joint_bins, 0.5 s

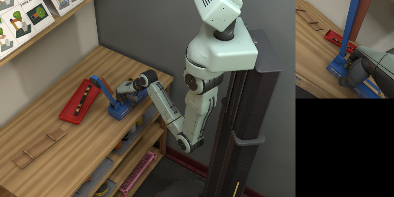R joints 60 -3 124 12 -86 -18, 354 -349 91, 0 0 -100, 78 -62 0, 23, tips 19 24 148, 20 81 149, 8 52 90, -14 49 80. Torso joints 690. Base. Camera 405 981 1531, -8 -68 -73, -99 12 0

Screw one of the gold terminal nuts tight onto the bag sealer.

134 141 114 131 128 123 60 128 128 128 128 131 128 128 128 128 128 128 128 128 128 128 128
